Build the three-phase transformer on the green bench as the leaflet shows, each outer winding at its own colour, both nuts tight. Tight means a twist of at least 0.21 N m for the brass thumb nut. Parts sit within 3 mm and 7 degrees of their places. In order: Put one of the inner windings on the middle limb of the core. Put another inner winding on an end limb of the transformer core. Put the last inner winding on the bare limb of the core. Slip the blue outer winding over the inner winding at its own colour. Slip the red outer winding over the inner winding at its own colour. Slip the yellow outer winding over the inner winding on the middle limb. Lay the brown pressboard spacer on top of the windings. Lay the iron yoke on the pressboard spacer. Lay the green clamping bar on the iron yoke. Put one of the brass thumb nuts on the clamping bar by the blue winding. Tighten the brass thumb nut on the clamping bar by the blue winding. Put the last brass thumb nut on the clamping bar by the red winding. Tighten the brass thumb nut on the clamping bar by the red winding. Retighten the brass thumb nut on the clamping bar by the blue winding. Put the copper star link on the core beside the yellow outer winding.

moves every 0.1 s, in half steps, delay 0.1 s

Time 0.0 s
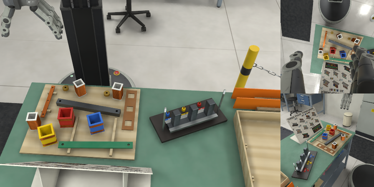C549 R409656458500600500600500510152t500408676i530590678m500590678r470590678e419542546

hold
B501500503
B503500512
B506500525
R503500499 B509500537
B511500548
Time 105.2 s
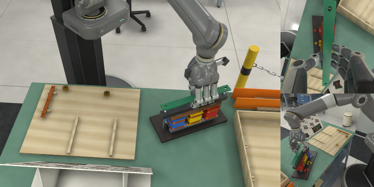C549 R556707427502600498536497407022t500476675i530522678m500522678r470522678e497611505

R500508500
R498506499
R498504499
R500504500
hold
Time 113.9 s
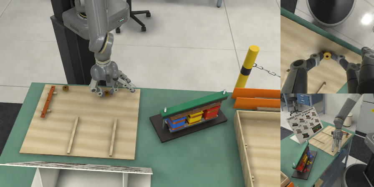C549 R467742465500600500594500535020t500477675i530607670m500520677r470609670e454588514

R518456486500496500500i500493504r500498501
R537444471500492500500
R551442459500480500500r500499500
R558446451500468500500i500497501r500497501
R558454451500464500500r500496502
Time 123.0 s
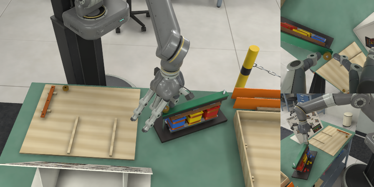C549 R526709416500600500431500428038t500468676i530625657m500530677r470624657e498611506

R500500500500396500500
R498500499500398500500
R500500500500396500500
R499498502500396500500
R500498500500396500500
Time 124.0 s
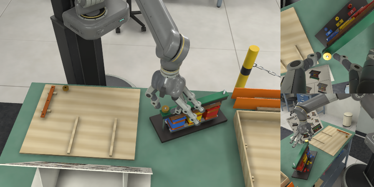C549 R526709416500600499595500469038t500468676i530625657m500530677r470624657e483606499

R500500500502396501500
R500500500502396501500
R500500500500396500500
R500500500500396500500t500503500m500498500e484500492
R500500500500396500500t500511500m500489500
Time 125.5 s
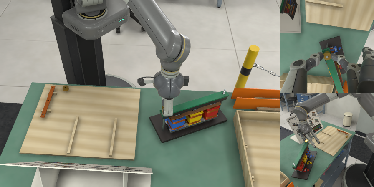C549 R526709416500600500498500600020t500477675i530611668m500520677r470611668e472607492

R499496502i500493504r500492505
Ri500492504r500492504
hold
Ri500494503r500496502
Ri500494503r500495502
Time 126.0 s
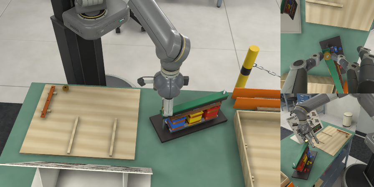C549 R526709416500600500499500600020t500477675i530600674m500520677r470599674e472607492

R502496501500514500500
R502496501500546500500
R501496503500576500500
R501496503500594500500
R499496502500602500500
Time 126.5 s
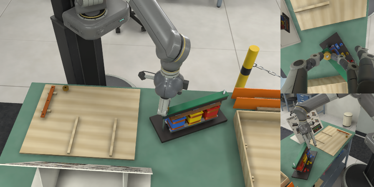C549 R526709416500600500548500588020t500477675i530595677m500520677r470595676e475607494

R499496502500604500500
R499496502500606500500
R499496502500606500500
R501496503500604500500
R501496503500604500500
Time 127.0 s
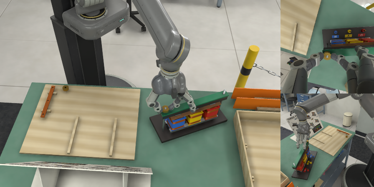C549 R526709416500600500599500515020t500478675i530595677m500520677r470595676e479606496

R499498502500604500500
R499498502500604500500
R502496501500606500500
R502496501500606500500
R501498503500604500500
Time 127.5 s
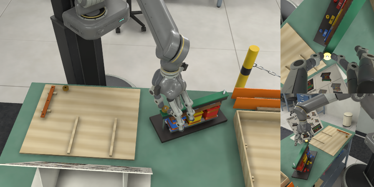C549 R526709416500600500557500418020t500478675i530595677m500520677r470595676e487607501

R499498502500604500500e532506517
R499498502500604500500
R502498501500604500500
R500498500500604500500
R500498500502604501500
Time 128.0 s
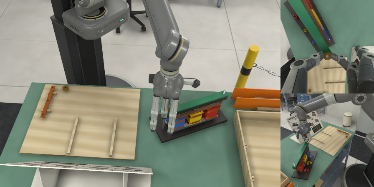C549 R526709416501600500461500408020t500478675i530595677m500521677r470595676e495609505

R499498502502604501500
R499498502500604500500
R499498502500604500500
R501498503500604500500
R500498500500604500500
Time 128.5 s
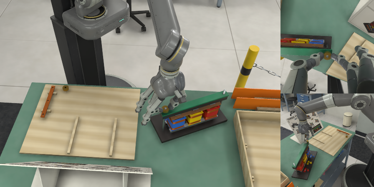C549 R526709416500600500403500474020t500478675i530595677m500521677r470595676e501612508

R499498502500604500500
R499498502502606501500
R499498502502606501500
R499498502500598500500t500513495m500480492
R501498503500588500500t500501500m500498500
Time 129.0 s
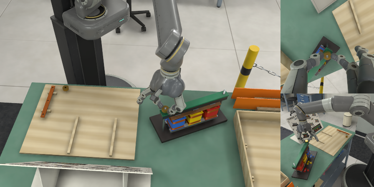C549 R526709416500600500427500568020t500478675i530595677m500520677r470595676e510618511

R501498503500566500500t500499500m500501500
R502498501500532500500t500498500m500503500
Rt500497499m500503499
R498500499t500494500i500507497m500506500r500507497
Rt500494500i500517491r500518490
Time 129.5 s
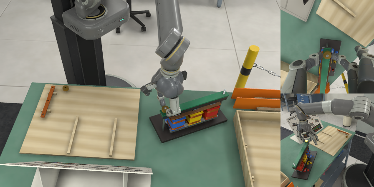C549 R526709416500600500458500591027t500474675i530595676m500524677r470595676e514621513

Ri500523486m500504501r500520488
Ri500519487r500518488
R498502499r500513491
Ri500508493m500501500r500509493
Rr500505496
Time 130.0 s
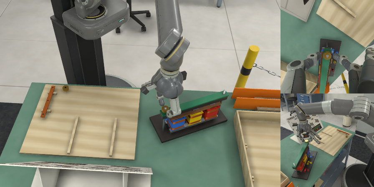C549 R526709416500600500458500591037t500469676i530620661m500529678r470621660e514621512

Rr500503497
hold
R500500500500496500500i500501499
R500500500500470500500r500504497
R499498502500438500500
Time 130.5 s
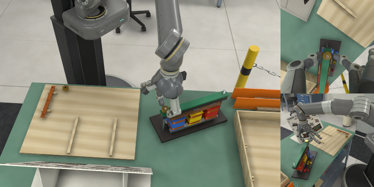C549 R526709416500600500454500589037t500469676i530624657m500529678r470621660e514621512

R497498501500414500500r500503497
R500500500500400500500
R501500498500396500500
R500498500500396500500
R499498502498396499500
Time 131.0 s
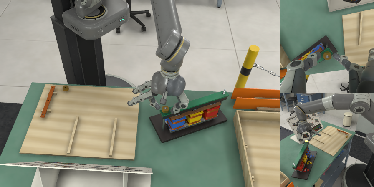C549 R526709416500600500401500510037t500469676i530625657m500529678r470625656e505614509

R499500502498398499500
R500500500500398500500e476488490
R501500498500396500500
R502500501500396500500
R499498502500396500500
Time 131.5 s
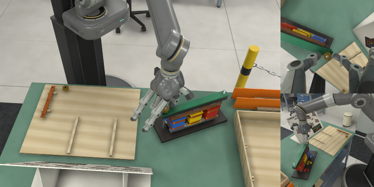C549 R526709416500600500431500428037t500469676i530625657m500529678r470625656e498610506

R500498500500396500500
R498500499500396500500
R498500499500396500500
R500500500500396500500
R500500500500398500500
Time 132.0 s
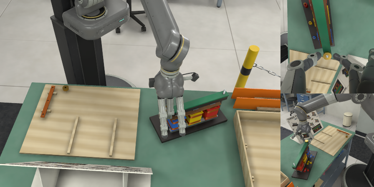C549 R526709416500600499534499406037t500469676i530625657m500529678r470625656e489607502

R500500500500398500500
R500500500500396500500
R500498500500396500500
R500498500500398500500
R500500500500398500500
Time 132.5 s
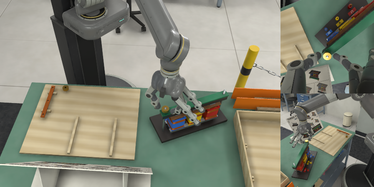C549 R526709416500600499595500469037t500469676i530625657m500529678r470625656e483606499

R499500502502396501500
R500500500502396501500
R500500500500396500500
R500500500500396500500t500503500m500497500
R500500500500396500500t500511500m500489500
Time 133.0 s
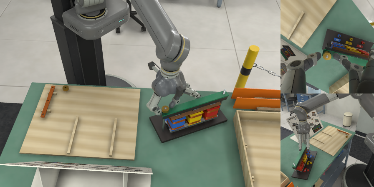C549 R526709416500600500570500571037t500469676i530625657m500529678r470625656e476607494

R500500500500398500500t500505499i500499501m500493498r500498502
R500500500500406500500t500501500i500501500m500499500r500500501
R500500500500420500500t500501500m500498500
R500500500500452500500t500511497i500496504m500484495r500497502
Rt500520493i500493506m500470488r500494505
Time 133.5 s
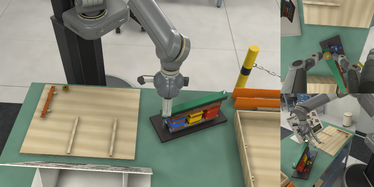C549 R526709416500600500501500600026t500474676i530625657m500523678r470624657e471607492

Rt500524490i500491508m500464483r500492507
Ri500491507r500493505
R500500500501504498500t500524490i500493505r500494504
R500500500500530500500i500494504r500495503
R500500500500562500500i500494504r500492505
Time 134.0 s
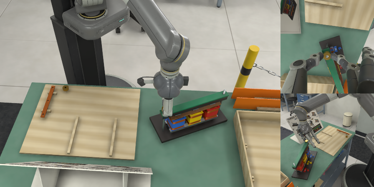C549 R526709416500600500508500600020t500477675i530611668m500520677r470610668e471607492

R502500501500586500500i500494504r500492505
R500500500500600500500i500494503r500492505
R500500500500604500500
R500500500500604500500i500497502
R500500500500604500500i500495503e529496518
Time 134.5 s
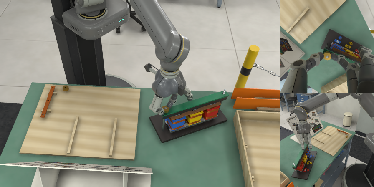C549 R526709416500600500579500561020t500477675i530603672m500520677r470601674e475607494

R500500500499604502500
R500500500499604502500i500499500
R500500500500604500500i500499500
R500500500500604500500
R500500500500604500500i500497501
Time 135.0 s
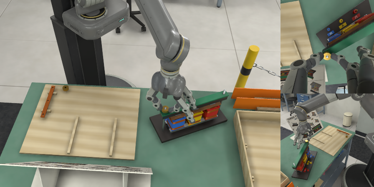C549 R526709416500600500590500456020t500477675i530599675m500520677r470601674e484606499

R500500500500604500500
R499500502500604500500i500497501
R499500502500604500500
R499500502500604500500
R499500502502604501500
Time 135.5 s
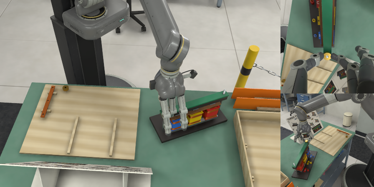C549 R526709416500600500521499402020t500477675i530596676m500520677r470601674e489607502

R499500502502604501500
R499500502500606500500
R499500502500604500500
R499500502500604500500
R499500502500604500500
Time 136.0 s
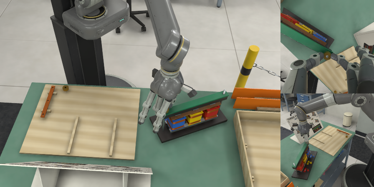C549 R526709416500600500428500430020t500477675i530595676m500520677r470601674e497610505

R499500502500604500500
R499500502500604500500
R499500502500604500500
R499500502500604500500e537526513
R499500502501606498500
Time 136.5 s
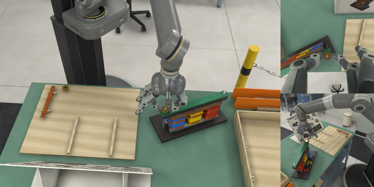C549 R526709416500600500406500534020t500477675i530595676m500520677r470601674e507616510

R501500503500604500500t500518493i500499500m500472487
R502500501500594500500t500507498m500489496
R500500500500580500500t500499500i500501500m500501500
R500500500500548500500t500498500i500501500m500502500
R502502501t500497500m500503500
